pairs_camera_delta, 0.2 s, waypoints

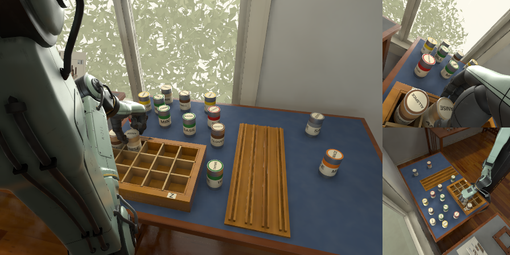R -200 22 828, 4 78 62, 52 -54 66, 42, tips 20 25 149, 31 86 150, 8 86 150, -14 51 67. Base. Camera 622, -3 -79 -61

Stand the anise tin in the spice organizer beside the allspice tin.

position x=+0 y=+3 z=+3 rotation rx=+0.1 ry=+0.0 rz=+0.1 grip=-1 thumb thumb_x=+0 thumb_y=-1 thumb_z=+0 index index_x=+0 index_y=+1 index_z=+0 middle middle_x=+0 middle_y=+1 middle_z=+0 ring ring_x=+0 ring_y=+0 ring_z=+0 | base forward=+0 left=+0 turn_left=+0.0
